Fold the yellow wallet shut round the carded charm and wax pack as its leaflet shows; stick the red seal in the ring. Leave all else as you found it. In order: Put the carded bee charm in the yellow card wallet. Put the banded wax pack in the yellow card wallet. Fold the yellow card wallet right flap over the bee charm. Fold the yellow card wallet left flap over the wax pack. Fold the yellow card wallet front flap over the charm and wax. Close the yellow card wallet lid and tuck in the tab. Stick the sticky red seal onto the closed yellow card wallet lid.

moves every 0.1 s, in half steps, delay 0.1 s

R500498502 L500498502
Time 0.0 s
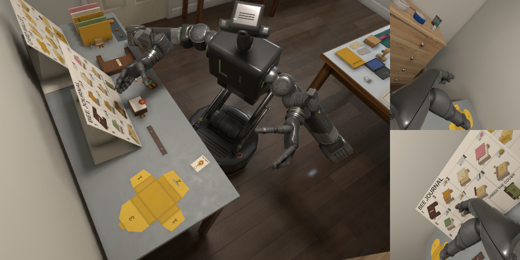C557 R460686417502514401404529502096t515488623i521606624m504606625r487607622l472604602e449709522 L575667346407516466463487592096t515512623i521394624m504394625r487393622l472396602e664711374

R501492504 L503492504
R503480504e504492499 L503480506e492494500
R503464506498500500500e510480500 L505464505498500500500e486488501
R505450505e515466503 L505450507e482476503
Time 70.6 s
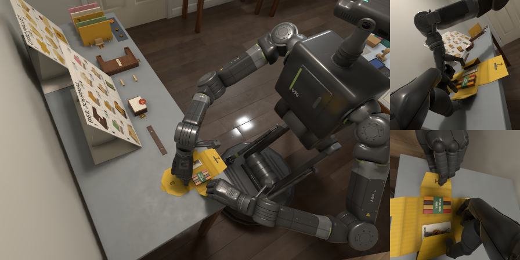C557 R516731353502593536494536407040t515509615i515583616m506544575r490540566l478539560e538693430 L541728333460588525575547453009t515470624i515437625m506456574r490460566l479461560e652705296

L492480520
Rt500501499 L492480520495500507500
R503504504 L492482524492500512500t500499500
L493484526489500518500t500499501
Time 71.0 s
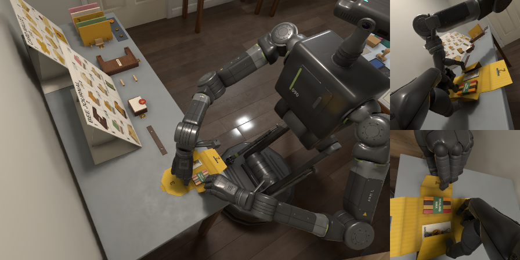C557 R516731353502593536494536407039t515510615i515584616m506544575r490540566l478539560e538693430 L538725337458588523574548452009t515471624i515437625m506456574r490460566l479461560e650706297

Ri500505501 L493486526489500518500t500498501
L495490519492500514500
Rt500499501i500506501 Lt501498500
hold
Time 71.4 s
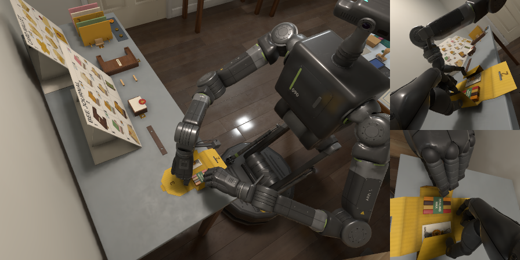C557 R516731353502593536494536407039t515510615i515584616m506544575r490540566l478539560e538693430 L537722341449584518569552449008t515470625i515437625m506456574r490460566l479461560e650707298

hold
Lt501499499
L500500502
L500502502
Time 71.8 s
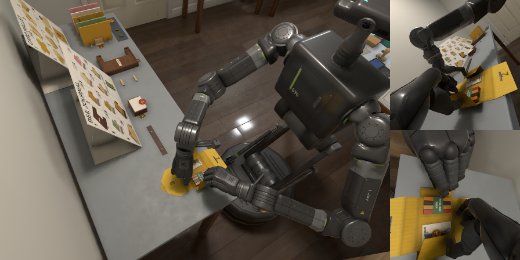C557 R516731353502593536494536407040t515509615i515584617m506544575r490540566l478539560e538693430 L537722341449584518568552449008t515469625i515437625m506456574r490460566l479461560e650707298

hold
Rt501501500i500506500
hold
Lt501501500
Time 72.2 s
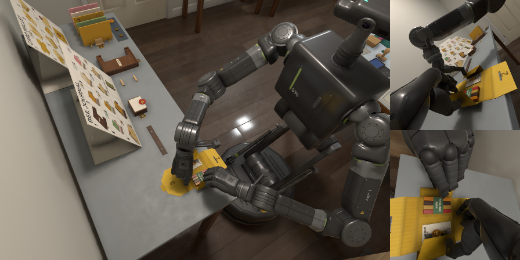C557 R516731353502593536494536407040t515509615i515584616m506544575r490540566l478539560e538693430 L537723341449584518568552449007t515469624i515437625m506456574r490460566l479461560e650707299

hold
hold
hold
L496498511494500509500
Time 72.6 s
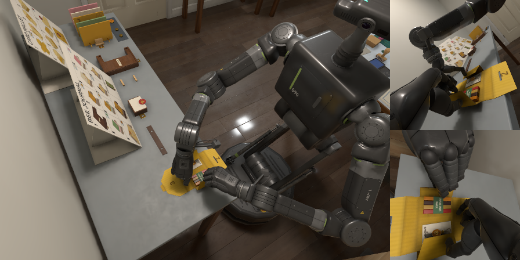C557 R516731353502593536494536407039t515510615i515584616m506544575r490540566l478539560e538693430 L537723341449584518568552449008t515469624i515437625m506456574r490460566l479461560e650707299

L494498521489500518500
L495498525486500523500
Rt500499500 L496500521486500523500
Ri500506501 L497502519486500523500t500498500i500502500l500500499
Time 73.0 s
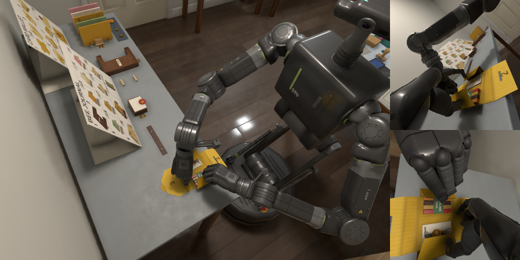C557 R516731353502593536494536407039t515510615i515584616m506544575r490540566l478539560e538693430 L536722343442580514563555446008t515470624i515437625m506456574r490460566l479461560e651710301

L497504517486500523500t500494499i501506499m500500497r500500497l500500498
L499504516486500523500t500501500i500499500m499500500r499500500l500499500
L501504514486500523500t500503501m500500501r500500501l500500501
L502506512486500523500t499505502
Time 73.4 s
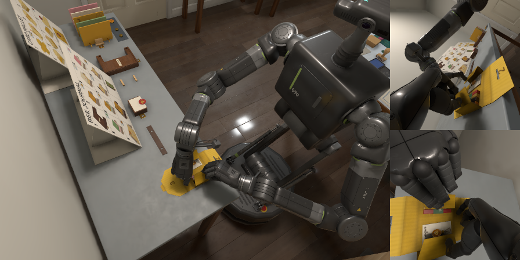C557 R516731353502593536494536407040t515509615i515584616m506544575r490540566l478539560e538693430 L535723346430571506554559440003t515466623i516440625m506456573r490460565l479461559e653712304

L501506508486500523500t500505501
Rt501501500i501506502 L501506504t500504501
hold
Lt501504501
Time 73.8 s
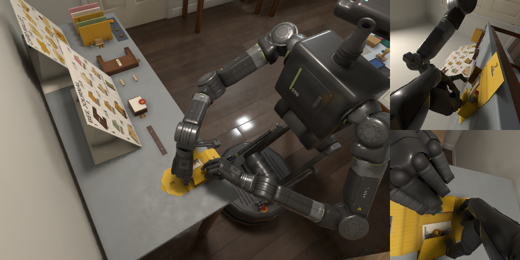C557 R516731353502593536494536407040t515509615i515585617m506544575r490540566l478539560e538693430 L535724348421561501546561435007t514469624i515437625m506456575r490460566l478461560e655713305

Ri500505501
hold
Rt499500500
Lt501504500
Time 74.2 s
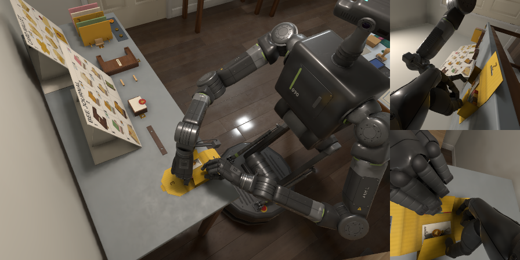C557 R516731353502593536494536407040t516509615i515584617m506544575r490540566l478539560e538693430 L535724348421561501546561435008t515469624i515437625m506456575r490460566l478461560e655713305

Ri500505500
hold
hold
hold
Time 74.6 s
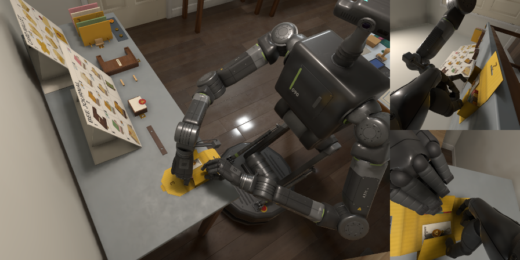C557 R516731353502593536494536407040t515509615i515584616m506544575r490540566l478539560e538693430 L534724348421561501546561435009t515470624i515437625m506456575r490460566l478461560e655713305

hold
R503500504487496498500 Lt502503501
R505494503474494501500
R507490505467488500500 L500498502
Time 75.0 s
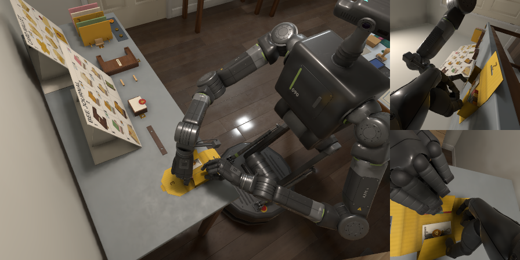C557 R517731353502595531495531405041t515509615i515587617m506544575r490540566l478539560e538696434 L534724348421561501546561435009t515470624i515437625m506456575r490460566l478461560e655713305

R509486504467484500500i500498500
R509488506467478498500i500496499 Lt501502501
R509488506469476498500i500496499
R511490506473472497500
